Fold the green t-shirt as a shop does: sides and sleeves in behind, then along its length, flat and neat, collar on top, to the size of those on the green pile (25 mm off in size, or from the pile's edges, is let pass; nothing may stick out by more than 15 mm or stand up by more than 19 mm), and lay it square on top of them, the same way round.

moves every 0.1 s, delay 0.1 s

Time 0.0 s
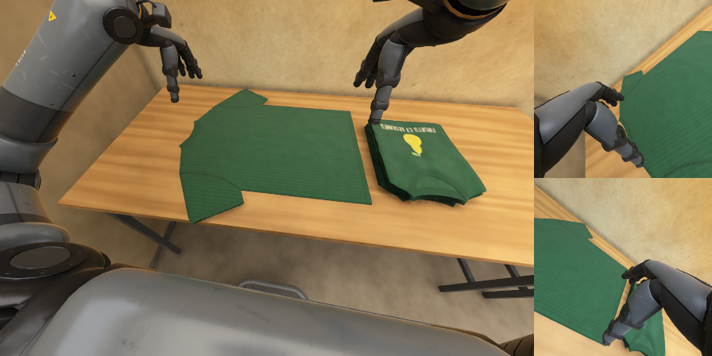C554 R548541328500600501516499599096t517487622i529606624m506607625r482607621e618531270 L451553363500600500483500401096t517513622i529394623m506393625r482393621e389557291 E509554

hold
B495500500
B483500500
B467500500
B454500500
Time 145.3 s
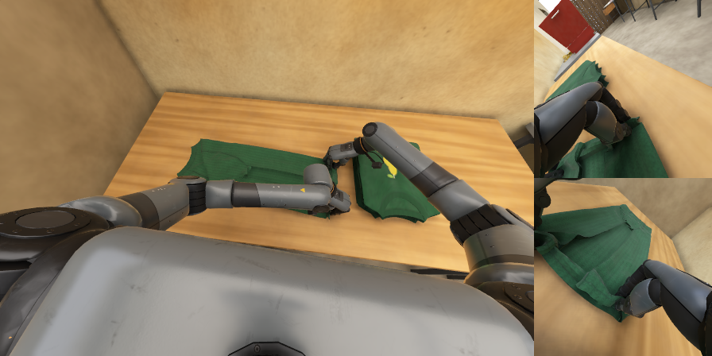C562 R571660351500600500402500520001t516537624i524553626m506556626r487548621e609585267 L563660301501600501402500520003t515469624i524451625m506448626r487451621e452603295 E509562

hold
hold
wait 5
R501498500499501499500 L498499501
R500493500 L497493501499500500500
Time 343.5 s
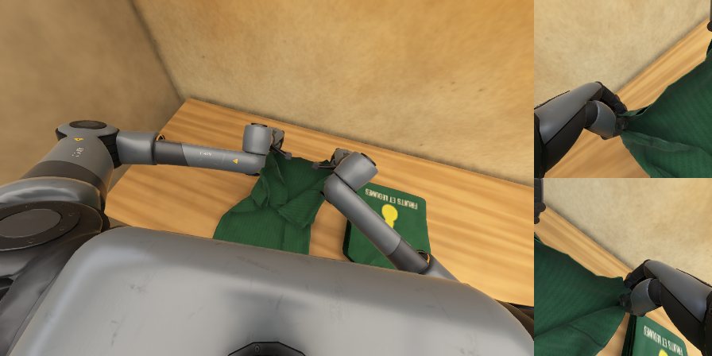C562 R560635332502600504537495593000t516550619i525558624m506559625r487552621e599605232 L509635352502600505464506407000t516453620i525441624m506442624r487447621e411572308 E509562

R480500501500495500500 L477500492500496501500e484493491 B508500478
R481500501500495500500 L478500493500496500500e485492491 B508500479
R482499500500495500500 L479500493500495500500 B508500479
R482499500500496501500 L480500492500496500500 B508500479
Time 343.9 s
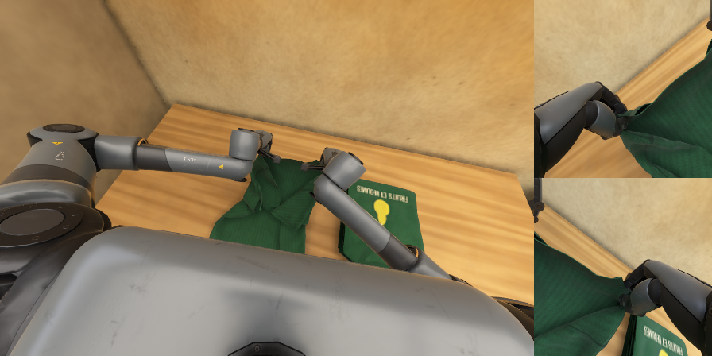C562 R551635333502600504530495595000t516550619i525558624m506559625r487552621e597607236 L499635349502600506470506405000t516453620i525441624m506442624r487447621e403569304 E509562

R483500500500496501500 L481500492500496500500 B507500480
R483500500500496500500 L481500492500496500500 B506500481
R483499499500496500500 L482500492500496500500 B506500482
R484499499500496500500 L482500492500496501500 B506500483
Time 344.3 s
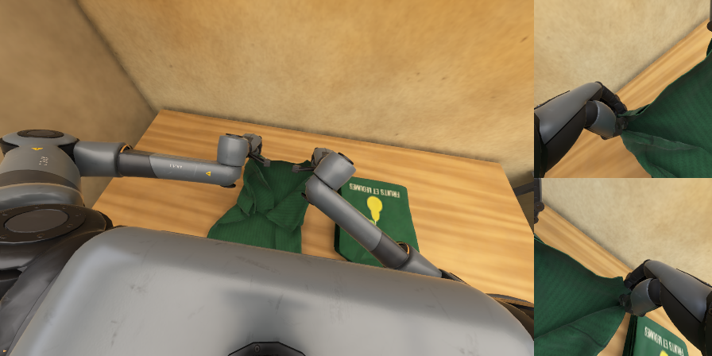C562 R543635333501600504524496597000t516550619i525558624m506559625r487552621e594608239 L490635346502600506477506403000t516453620i525441624m506442624r487447621e397567298 E509562

R486500499500496500500 L483500493499496501500 B506500484
R486501499500497500500 L485500493499497500500 B506500484
R487500499500497500500e498500507 L486500493500497500500 B506500485
R488499499500497500500 L487500493500497500500 B505500487
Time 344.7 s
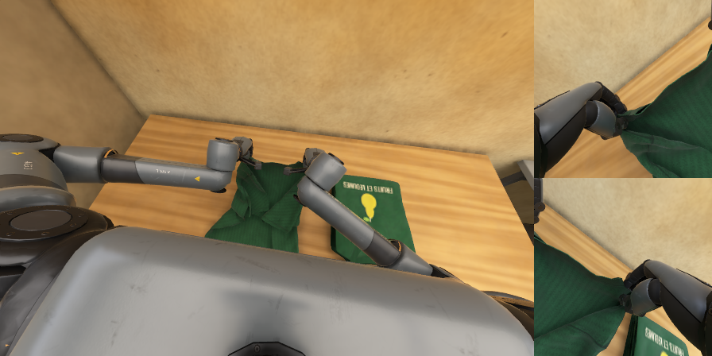C562 R537635332501600504518496598000t516550619i525558624m506559625r487552621e592609241 L483635343501600505482505402000t516453620i525441624m506442624r487447621e392565294 E509562

R488499499500497500500 L487500494500497500500 B504500488
R489500499500497500500 L488500494500497500500 B504500489
R490500499500497500500 L489500494 B504500490
R491500500 L490500495500498500500 B503500491
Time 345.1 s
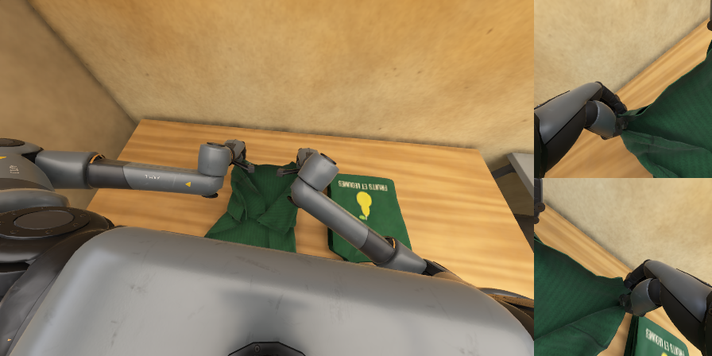C562 R531635332501600504513496599000t516550619i525558624m506559625r487552621e591610244 L477635340501600505487506401000t516453620i525441624m506442624r487447621e389563290 E509562

R492500500500498500500 L491500496500498500500e496493496 B502500492
R493499499500498500500 L492499496500498500500 B502500494
R494499499 L494499496500498500500 B502500495
R495500499500499500500 L494500497 B502500496
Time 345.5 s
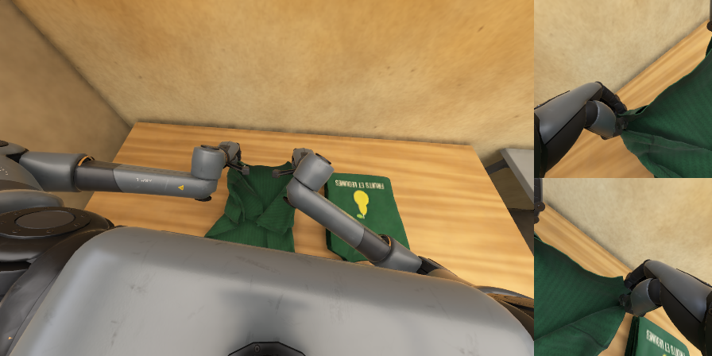C562 R528635332501600504510496599000t516550619i525558624m506559625r487552621e589610245 L473635338501600506490506401000t516453620i525441624m506442624r487447621e386560287 E509562

R496500500 L496500498500499500500
R496500501500499500500 L497500498 B500500499
R497500500 L497500499500499501500
R498500499500499500500 L497500499
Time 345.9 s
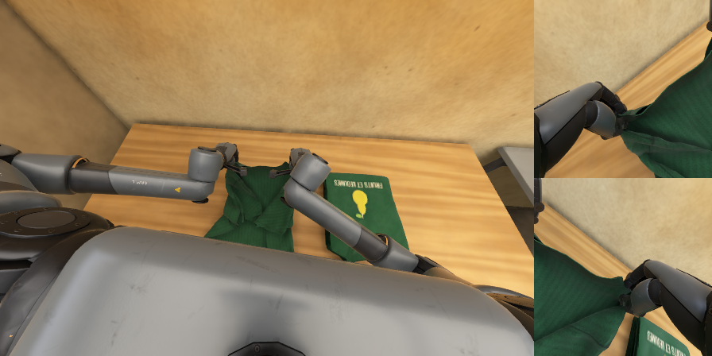C562 R526635332501600504509496600000t516550619i525558624m506559625r487552621e588610246 L471635337501600506491506401000t516453620i525441624m506442624r487447621e385559286 E509562

R499500500
hold
L500500500
hold
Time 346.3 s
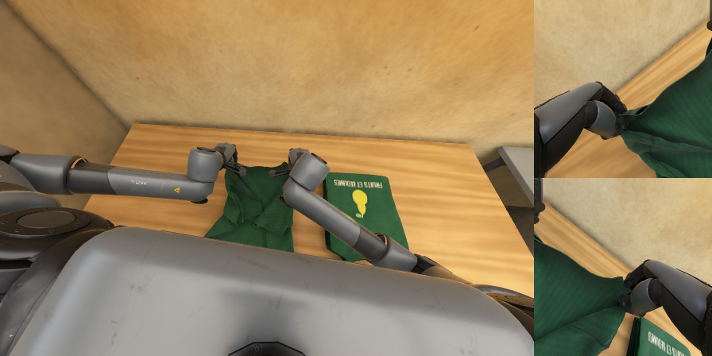C562 R525635332501600504508496600000t516550619i525558624m506559625r487552621e588610246 L470635337500600506492506400000t516453620i525441624m506442624r487447621e385559286 E509562

hold
hold
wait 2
R500500504 L500500504499500500500
R500499508 L500499508
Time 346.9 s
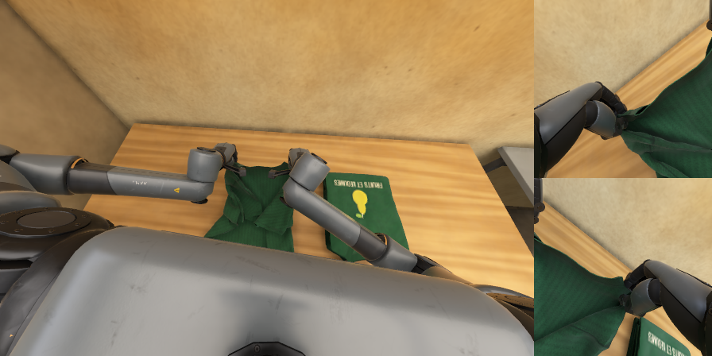C562 R525635332501600504508496600000t516550619i525558624m506559625r487552621e588610246 L470635337500600506492506400000t516453620i525441624m506442624r487447621e385559286 E509562

R500498512 L501498512498500500500
R501499515499500500500 L501498516
R501499518498500500500 L501498518498500500500
R501498520498500501500 L501498519
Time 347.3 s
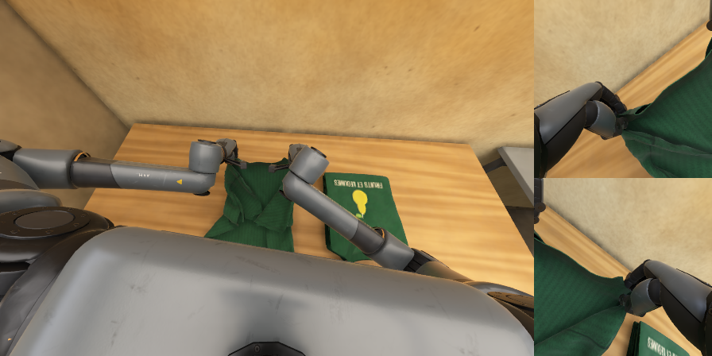C562 R525635337501600504508496600000t516550619i525558624m506559625r487552621e587610250 L470635342500600503492503400000t516453620i525441624m506442624r487447621e386558288 E509562

R501497521498500501500 L500498521498500500500
R501498521498500500500 L501498522498500500500
R501498522498500500500 L501497523498500500500
R501498522498500500500 L501497522498500500500
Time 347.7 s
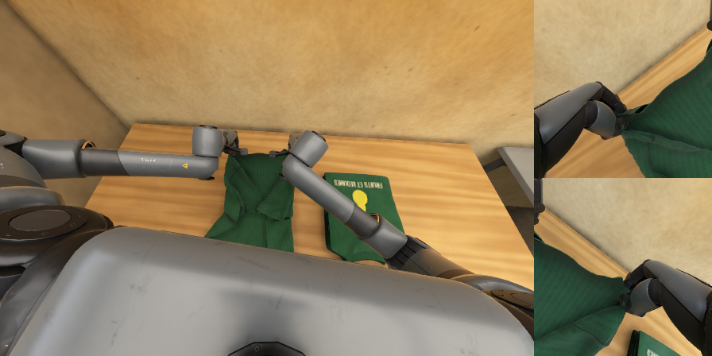C562 R526634346500600500508500600000t516550619i525558624m506559625r487552621e584609257 L471634351500600500492500400000t516453620i525441624m506442624r487447621e389558291 E509562

R501498522498500500500 L500498521498500500500e507498510
R501498520 L501498520e507497510
R500498518499500500500 L501498518499500500500
R501498516499500500500 L500498515498500500500
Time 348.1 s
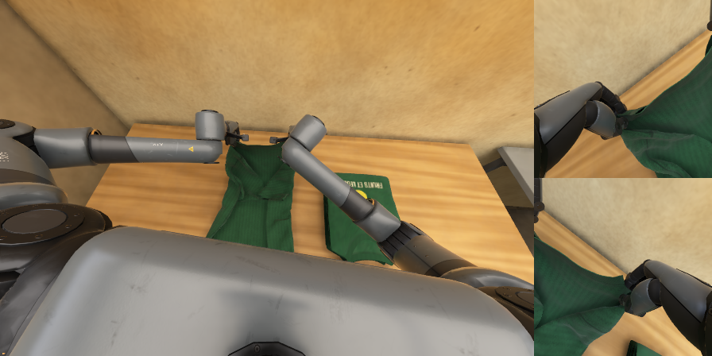C562 R526633355500600497508503600000t516550619i525558624m506559625r487552621e581606265 L471633360500600497492497400000t516453620i525441624m506442624r487447621e392558296 E509562

R501498512499500500500 L500498512
R500499509 L501498509
R500499505 L500499505
hold
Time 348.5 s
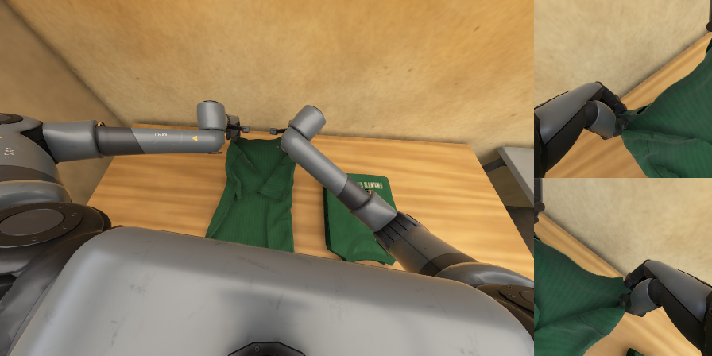C562 R526633361500600495508505600000t516550619i525558624m506559625r487552621e579605269 L471633366500600495492495400000t516453620i525441624m506442624r487447621e394558298 E509562

L500500500
hold
hold
hold
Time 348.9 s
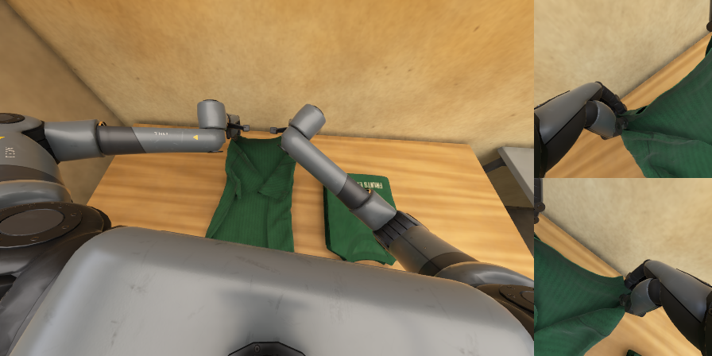C562 R526633362500600495508505600000t516550619i525558624m506559625r487552621e579605270 L471633366500600495492495400000t516453620i525441624m506442624r487447621e394558299 E509562

hold
hold
R500504500e503503502 L500503499e500503501
R500511500e503510502 L500511499e500510501
R500518500e501518501 L500518500e500518501
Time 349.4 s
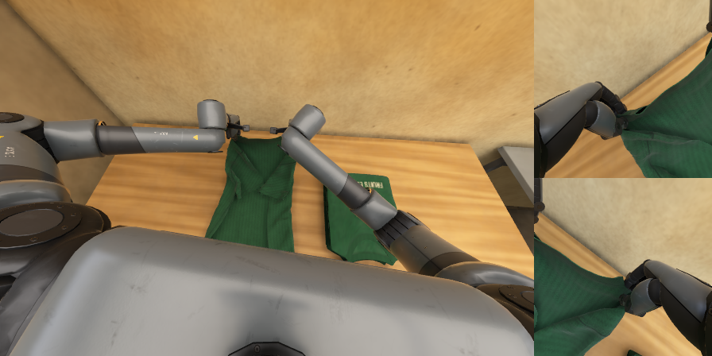C562 R526633362500600495508505600000t516550619i525558624m506559625r487552621e579603270 L472632366500600495492495400000t516453620i525441624m506442624r487447621e394557299 E509562

R500524500e500522499 L500524501e501523500
R500526500e499522499 L500526500e501525500
R500524499e499521499 L500524500e501523500
R500520499e500520500 L500520500e501520501
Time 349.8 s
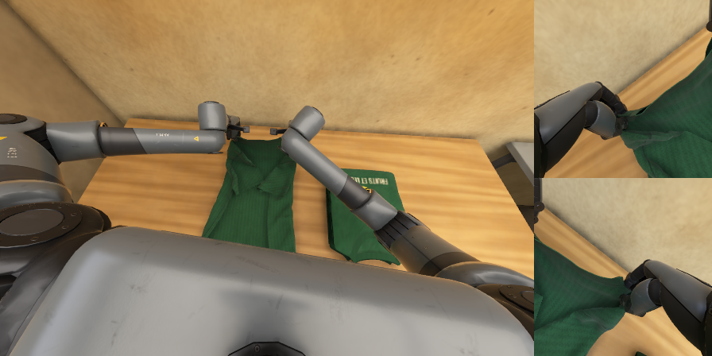C562 R526634362500600495508505600000t516550619i525558624m506559625r487552621e580603270 L471634366500600495492495400000t516453620i525441624m506442624r487447621e394557298 E509562

R500520500e500520500 L500519499e500520501
R500519500e500520501 L500519499e500520500
R500516500e500520501 L500517500e500518500
R500510500e500516502 L500510500e499513500
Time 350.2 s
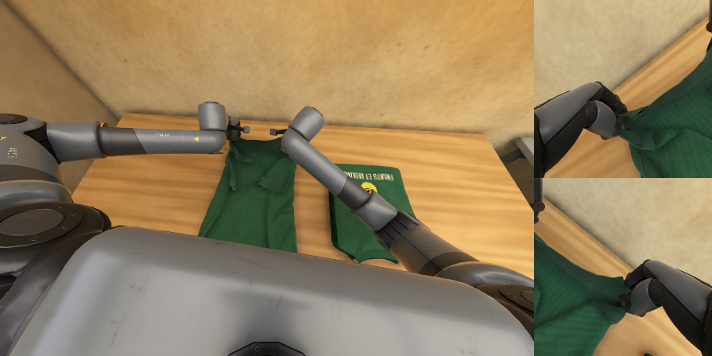C562 R526634362500600495508505600000t516550619i525558624m506559625r487552621e579603270 L471634366500600495492495400000t516453620i525441624m506442624r487447621e394557299 E509562

hold
hold
hold
hold
